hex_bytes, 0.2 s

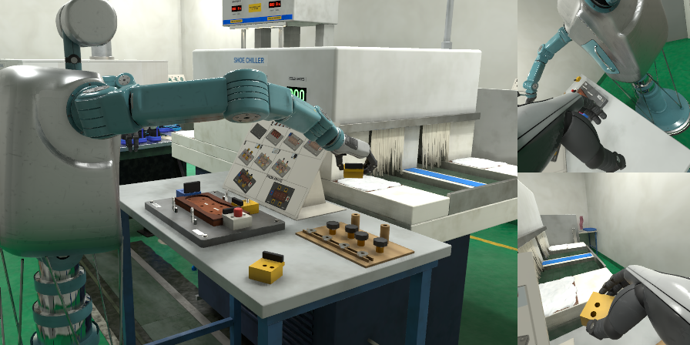R 265 290 1330, 11 74 66, 99 0 -16, 47, tips 14 15 124, 21 77 125, 4 78 125. L -431 289 1634, 0 100 0, -40 0 92, 68, tips 15 -5 125, 21 -88 125, 4 -88 125. Base. Camera 442, 0 23 97, 100 -1 0

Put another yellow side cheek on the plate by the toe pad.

91E74E66483E8047AFA9D8008008008008008008008008008008008008008008004A3800800800800800800800800800800800800
